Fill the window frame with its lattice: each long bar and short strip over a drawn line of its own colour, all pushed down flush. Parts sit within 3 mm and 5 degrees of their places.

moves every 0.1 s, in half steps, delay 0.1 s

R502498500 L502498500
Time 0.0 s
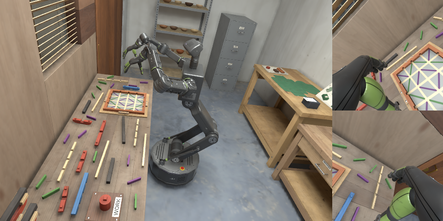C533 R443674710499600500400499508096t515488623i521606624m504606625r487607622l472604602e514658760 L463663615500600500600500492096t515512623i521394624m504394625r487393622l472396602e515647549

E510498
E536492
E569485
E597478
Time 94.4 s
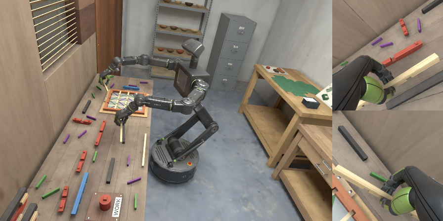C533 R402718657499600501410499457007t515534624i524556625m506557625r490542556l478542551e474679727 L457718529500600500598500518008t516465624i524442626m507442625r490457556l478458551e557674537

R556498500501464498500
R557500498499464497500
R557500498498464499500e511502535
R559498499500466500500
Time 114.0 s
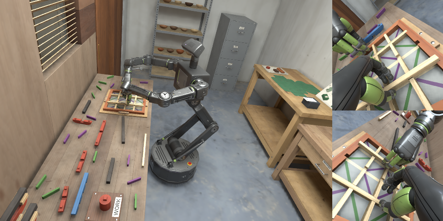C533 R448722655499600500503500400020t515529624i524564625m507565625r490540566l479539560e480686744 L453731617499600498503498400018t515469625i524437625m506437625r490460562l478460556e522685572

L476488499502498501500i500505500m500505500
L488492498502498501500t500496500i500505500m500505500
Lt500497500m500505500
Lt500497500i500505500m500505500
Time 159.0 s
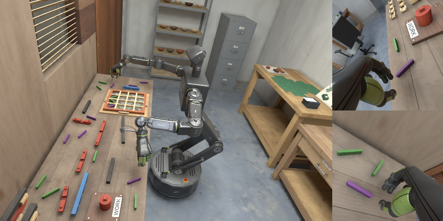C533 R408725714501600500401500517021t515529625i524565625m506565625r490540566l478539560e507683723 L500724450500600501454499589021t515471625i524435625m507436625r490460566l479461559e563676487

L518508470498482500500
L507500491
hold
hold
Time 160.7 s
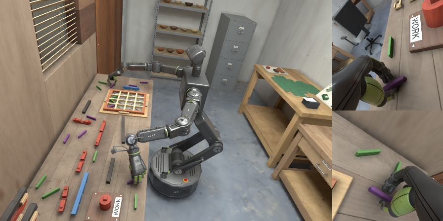C533 R405740702501600500401500517016t515532625i524563625m506563625r490540566l478539560e504690716 L492741440500600500446500584015t515468625i524438625m507438626r490460566l479461559e549680491

Rt500505500i500495500m500495500 Lt500495500i500505500m500506500
Rt500505500i500495500m500495500 Lt500495500i500505500m500506500
Rt500501500i500495500m500495500 Lt500500499i500505500m500501500
Rt500504498i499499499m500499499 Lt500495498i500501499m499503498
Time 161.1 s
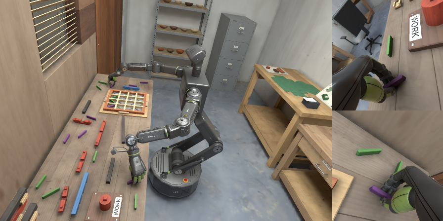C533 R405741702500600500401500516007t515536625i524558626m506558626r490540566l478539560e504690716 L492741440500600500446500584007t515465625i524443626m507443627r490460566l479461559e549680491

Rt501509496i499498498m500498498r500500497l501501498 Lt501490496i499502498m499504497r500500497l500500498
Rt501511497i499499499 Lt501489497
Rt500508498i499497499m500497499r500500497l501501497 Li499503499r500500497l501500497
Ri499496499r500500497 Lt500492498r500500497
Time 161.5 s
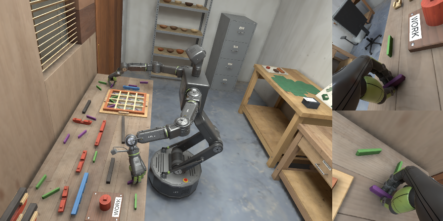C533 R405741702501600500401500517006t515537624i524559625m506559625r490540563l479540558e504690716 L492742440500600500446500584006t515464624i524442625m506443625r490460563l479461557e549680491

Ri499495499r500500497l500500498 Lm500505498l501499498
Rr500500497l500500498 L502496502r500500497l500500498
hold
Rr500501497l500501498 Lr500499497l500500498
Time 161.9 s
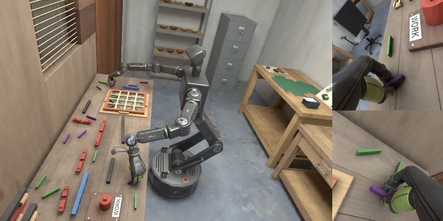C533 R405741702501600500401500517006t515537624i524558626m506558625r490540560l479540555e504690716 L492741440500600500446500584006t515464624i524442625m507443625r490460560l479460555e549680491

R502496502 L502494502
R502488502 L502486502
R502466502t501507498r500501499l500501498 L502464502r500499499l500499499
R502442498500498500500 L501444504
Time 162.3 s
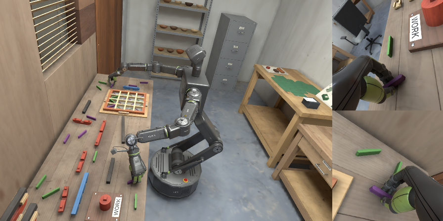C533 R405739702501600500401500517006t515537624i524558626m506558625r490541558l478541553e504689716 L492740440500600500446500584006t515464624i524442625m507443625r490459558l479460553e549679491

R507428489500490500500 L498430516
R515426474502480500500 L492428533
R524448455504466500500e503480512 L484442565
R528476435504452500500e505492511 L475464590e490492503
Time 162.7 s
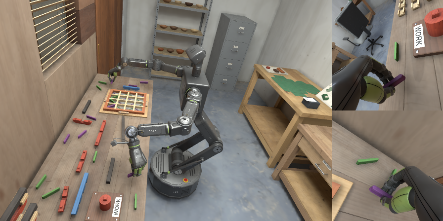C533 R407724697500600502400500506006t515537624i524558626m506558625r490542558l478542552e504683719 L491726445500600500446500584006t515464624i524442625m507443625r490458558l478459552e550677490

R531492425506446501500e503500506 L469482607500498500500e479488505
R533496426506444501500 L468492613
R535500426506444501500 L468496615
R536498424504444500500 L467496617e455492519
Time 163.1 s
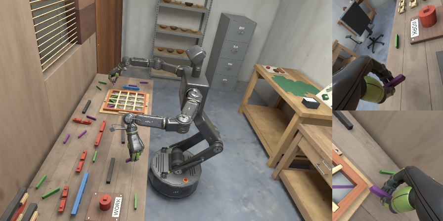C533 R413723682498600507406500466006t515537624i524558626m506558625r490542558l478542552e505684720 L484723467500600499446500584006t515464624i524442625m507443625r490458558l478459552e545675492

R533502426504448502500 L468496615e451476522
R531508431504450502500 L470496611e448464526
R524524449502460502500 L474496594e452466526
R518536468500474502500m499496498 L482496568e461476523
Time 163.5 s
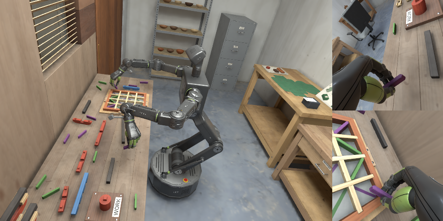C533 R420725666493599509426501433006t515537624i524558626m506558625r490542558l478542552e504687717 L476722491500600499446500584006t515464624i524442625m507443625r490458558l478459552e535669497

R510524485500488502500 L491496537
R507508495500496500500
hold
hold
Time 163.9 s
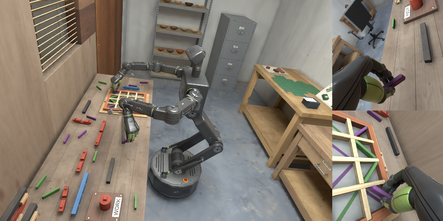C533 R421729663492599508432500427006t515537624i524558626m506558625r490542558l478542552e504688717 L474722497500600500445500584006t515464624i524442625m507443625r490458558l478459552e533668498

hold
L502498502
R501498504
R501498504
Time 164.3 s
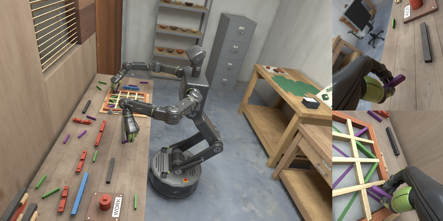C533 R421729663492599508431501427006t515537624i524558626m506558625r490542558l478542552e504688717 L474722497500600500446500584006t515464624i524442625m507443625r490458558l478459552e533668498

hold
hold
R504504502496500503500
R503508504491500505500
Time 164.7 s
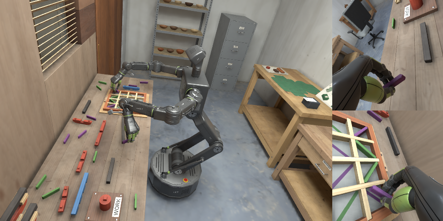C533 R421730663491599507431499427006t515537624i524558626m506558625r490542558l478542552e505689718 L474722497500600500446500584006t515464624i524442625m507443625r490458558l478459552e533668498

R503512504494500503500
R504512502
R506508497
R509506495
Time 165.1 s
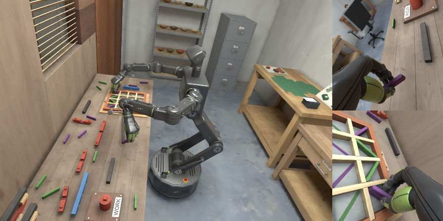C533 R422733663490599504431496427006t515537624i524558626m506558625r490542558l478542552e506691719 L474722497500600500445500584006t515464624i524442625m507443625r490458558l478459552e533668498

R506506497
R504508502
R501512504496500498500
R500516504493500493500
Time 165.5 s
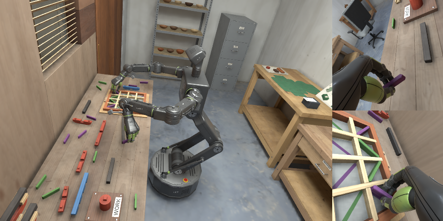C533 R422734663490599503431496427006t515537624i523558626m506558625r490542558l478542552e506692719 L474722497500600500446500584006t515464624i524442625m507443625r490458558l478459552e533668498

R497520506491500491500
R497518506489500491500
R500510504493500493500
hold
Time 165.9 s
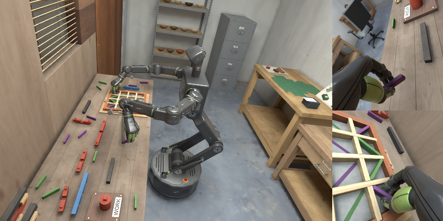C533 R422738663497600497431495428006t515537624i523558626m506558625r490542558l478542552e505694717 L474722497500600500446500584006t515464624i524442625m507443625r490458558l478459552e533668498

R502500502
R502500502500500500500
Rt500505499i500497499m500498499 L501498508500502500500
Rt500502500i500499500m500499500 L503498545500514498500
Rt500499500i500501500m500501500 L504498585500528498500t499492498i499504499m499504499e482476514
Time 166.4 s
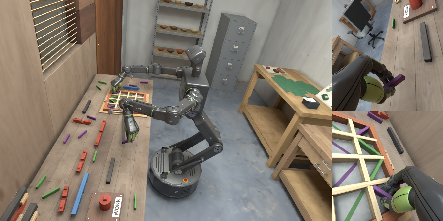C533 R422738663497600496431495427006t515536625i524558626m506558625r490542558l478542552e505695717 L474722501500600500449500586006t515464624i524442625m507443625r490458558l478459552e532668498

R501494504t500497500i500504500m500504500 L504498613500538496500e473448527
R501486504t500496500i500505500m500505500 L505496626500542496500e461446538
R500474502 L506498632500544496500e454464543
R500464500m500503500 L506498634502544496500e449468550
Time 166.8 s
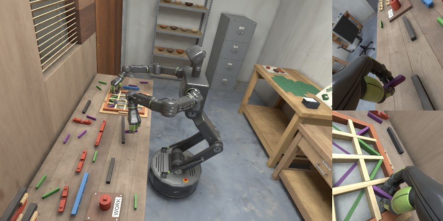C533 R421735663497600496431495428015t515532625i524563626m506562625r490542558l478542552e505693717 L475722527502600500477501597006t514464625i523443625m506443626r490458558l478459552e525658506

R502458498t500499499m501500500r500498503l500500502 L506500632502544496500e446464562
R502450500r500497504l501498505 L504498629500544496500e443472570
R504448502r500499506l500499503 L504500627500544496500e442482576
R502450500 L506500632500544496500e447468588
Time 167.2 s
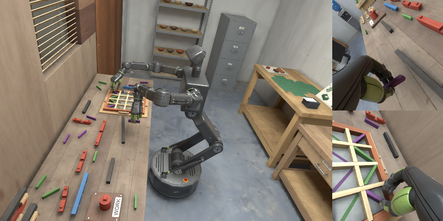C533 R421726663497600497431495428016t515531624i524563626m507562625r490540562l478540556e505689717 L475723555505600498510501599006t514464625i523443625m506443626r490458558l478459552e513652520

R502466500r500501503l501499503 L506500632500544496500e450470597
Rr500500502 L504500629500544496500e456484595
Ri500499499r500500502 L504500628500542496500e460496596
R502498498l500500502 L504500628500542496500e466502599
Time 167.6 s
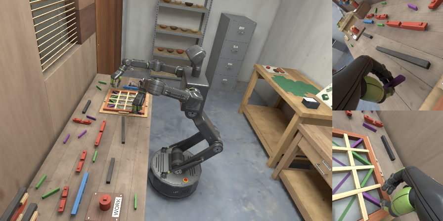C533 R421722663497600496431495427016t515531624i524562625m507562625r490540566l479539558e504687717 L476723587507600495545501589006t514464625i523443625m506443626r490458558l478459552e503648542

L505506622500542498500e472506595
L507514610500538498500e479512588
L506528581500528498500
L504536551500518500500
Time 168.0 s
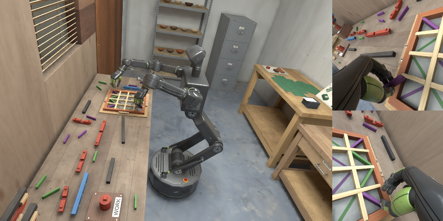C533 R421722664497600496431495427016t515531624i524562625m507562625r490540566l479539560e504687717 L476727607508599492565501576006t514464625i523443625m506443626r490458558l478459552e498650560

L501526522
L501508504502502500500
R502496496
hold
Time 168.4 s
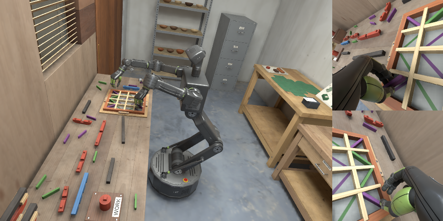C533 R421722663497600496431495427016t515531624i524562625m507562625r490540566l479539560e504687717 L476730610507599492568501574006t514464625i523443625m506443626r490458558l478459552e497652563

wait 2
R502498496 L500498496
L501498494
hold
L502498496
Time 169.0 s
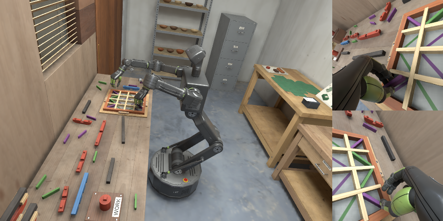C533 R421722663497600496431495427016t515531624i524562625m507562625r490540566l479539560e504687717 L476730609507599492568501574006t514464625i523443625m506443626r490458558l478459552e497652563

hold
hold
L502502498500504502500
L502506500498508502500
L502510500
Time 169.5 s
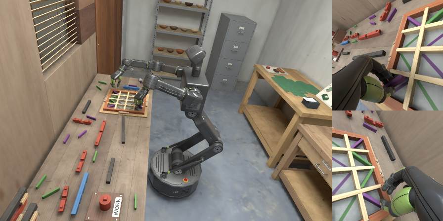C533 R421722663497600496431495427016t515531624i524562625m507562625r490540566l479539560e504687717 L476731609507599491570502572006t514464625i523443625m506443626r490458558l478459552e497653563

L500512500
L498510502
L496506503
L498506502
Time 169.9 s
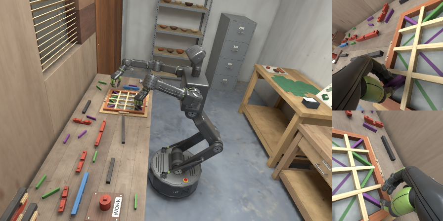C533 R421722663497600496431495427016t515531624i524562625m507562625r490540566l479539560e504687717 L476733610507599491570502571006t514464625i523443625m506443626r490458558l478459552e496654564

L502508500
L504510499503500504500t501493498m500505498
L505514495507500507500
L505518495511500509500
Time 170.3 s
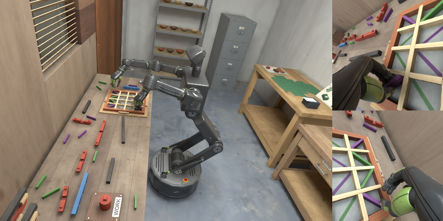C533 R421722663497600496431495427016t515531624i524562625m507562625r490540566l479539560e504687717 L476736610505600492570502571006t514464625i523442625m506443626r490458558l478459552e496656564

L505518495511500511500
R502496496
L504502497
hold
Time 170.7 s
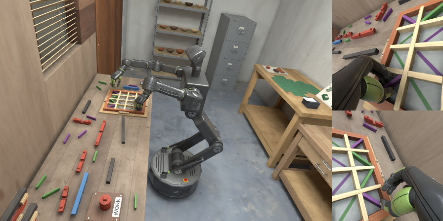C533 R421722663497600496431495427016t515531624i524562625m507562625r490540566l479539560e504687717 L476739610499600498570503571006t514464625i523443625m506443626r490458558l478459552e496657562

hold
Lt501494498i500503499m500503498
Lt500498500i500501500m500501500
Lt500501500i500499500m500499500
Lt500503500i500497500m500497500
Lt500505500i500495500m500494500
Li500495500m500492500r500500502l501501502
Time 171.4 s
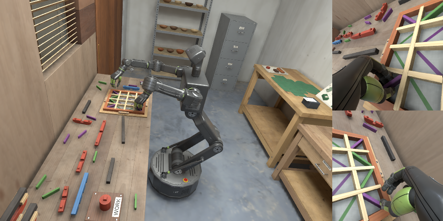C533 R421722663497600496431495427016t515531624i524562625m507562625r490540566l479539560e504687717 L476739610499600497570503571010t514466625i524441626m506443625r490458558l478459552e496657562

Lt501502500i500498500m500492500l501502503
Li500499500r500501506l500501505
L499498494m500493501
L499492494m500492502r500501505l500500503
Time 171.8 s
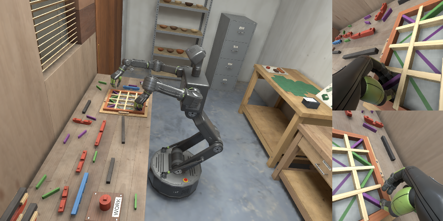C533 R422722663497600496431495427016t515531624i524562625m507562625r490540566l479539560e504687717 L476739610499600497570502571015t515469625i523438625m506440624r490459563l478461557e496657562

L499484494r500500502
L501474494m499492502r500500502l501500501e505482495
L501466494m499494502l501500501e507476493
L502458498m500501500e509472493
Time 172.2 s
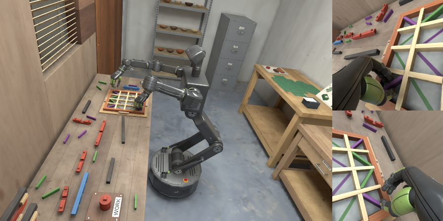C533 R421722663497600496431495427016t515531624i524562625m507562625r490540566l479539560e504687717 L476734609499600498570502571020t515469625i523437625m506432626r490459566l479461559e497654561

L502450500m500505500
L502446500m500505499
L500448498
L502466496
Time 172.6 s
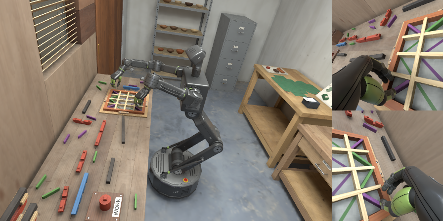C533 R421722663497600496431495427016t515531624i524562625m507562625r490540566l479539560e504687717 L476725610499600498570502572017t515469625i523437625m506437625r490459566l479461559e499648559

hold
L502498498
hold
hold
hold
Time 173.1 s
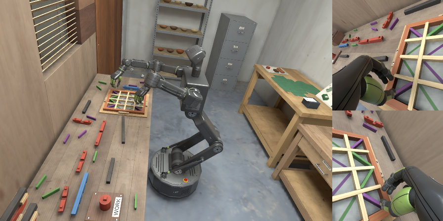C533 R421722663497600496431495427016t515531624i524562625m507562625r490540566l479539560e504687717 L476722610499600498570502571017t515469625i523437625m506437625r490459566l479461559e499647559

B500503502
B502510506
B503521512
L499498492502500500500 B505532519
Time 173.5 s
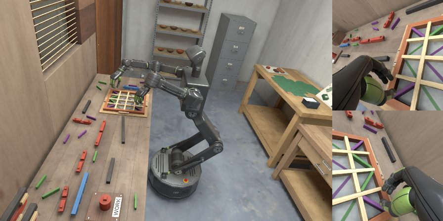C533 R420722657497600496433495426016t515531624i524562625m507562625r490540566l479539560e502687711 L476722605499600497569503573017t515469625i523437625m506437625r490459566l479461559e500647553

B506542525
R503496492 B507551530
B508557534
B509562537
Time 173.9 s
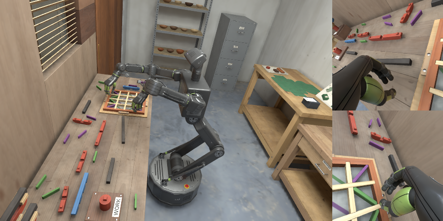C533 R415722615497600496440495420016t515531624i524562625m507562625r490540566l479539560e492687683 L475722568499600498561502579017t515469625i523437625m506437625r490459566l479461559e504647524

L504498501 B509564539
B508566540
B508565539
B508564537
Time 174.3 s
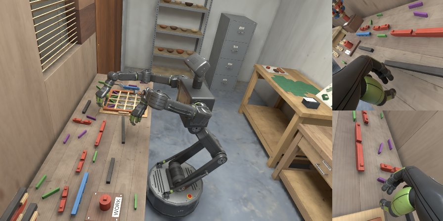C533 R414722566498600496450495413016t515531624i524562625m507562625r490540566l479539560e483687644 L480722527499600498551502586017t515469625i523437625m506437625r490459566l479461559e513647488

B508558534
B507552531
B506544527
B505535521
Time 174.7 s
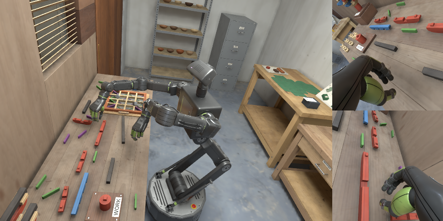C533 R417722533498600496457496410016t515531624i524562625m507562625r490540566l479539560e479687611 L486722499500600498544502590017t515469625i523437625m506437625r490459566l479461559e524647459

B504524515
B502513508
B502506504
B504508505
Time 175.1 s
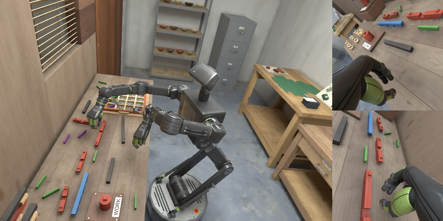C533 R419722521498600496460496408016t515531624i524562625m507562625r490540566l479539560e478687601 L488722490500600498541502591017t515469625i523437625m506437625r490459566l479461559e528647450

B509516512
B515527519
B520537525
B524545530
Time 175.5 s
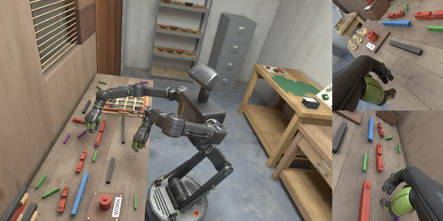C533 R418722501499600495465495406016t515531624i524562625m507562625r490540566l479539560e473687582 L489722474500600497537502593017t515469625i523437625m506437625r490459566l479461559e531647435

B526551535
B528556538
B530559540
B531560541
